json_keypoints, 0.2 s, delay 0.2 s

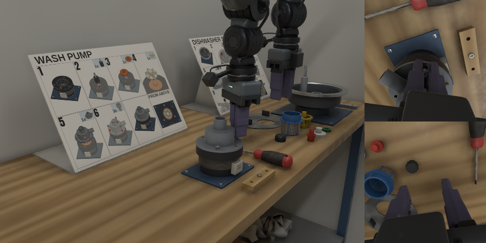R 390 -213 149, 0 1 -100, 10 99 1, 46. L 398 -6 96, 0 0 -100, -87 50 0, 10. Base. Camera -4 689 374, 61 -73 -31, -77 -64 0
{"right": {"points": [390.4, -213.1, 269.2, 387.0, -245.3, 149.0, 393.8, -179.7, 149.4]}, "left": {"points": [398.7, -6.3, 216.3, 385.5, 1.3, 96.4, 411.1, -13.4, 96.3]}, "base": [0.0, 0.0, 0.000]}

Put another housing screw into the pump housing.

{"right": {"points": [390.2, -213.3, 269.6, 386.8, -245.5, 149.4, 393.6, -179.8, 149.8]}, "left": {"points": [398.2, -5.1, 218.8, 389.2, -0.2, 98.8, 406.7, -10.2, 98.7]}, "base": [-0.1, 0.2, 0.000]}
